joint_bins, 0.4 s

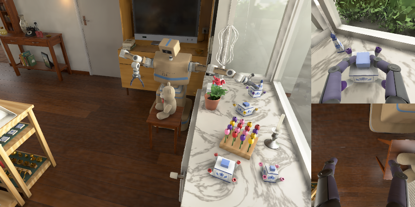R joints 154 51 -112 131 -84 32 76, 348 -318 -17, 0 0 -100, 0 100 0, 126, tips 0 -74 146, 0 74 147. L joints 132 30 100 39 13 55 -12, 347 868 132, -37 78 -50, 91 43 0, 27, tips 0 22 146, 0 -22 146. Torso joints 114. Base. Camera 2213 475 1110, -79 -25 -56, -28 96 -2

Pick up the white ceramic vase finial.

128 128 128 128 128 128 128 255 128 128 128 128 128 128 132 131 123 140 148 66 106 26 128 128 128 128 128 128 128 128 128 128
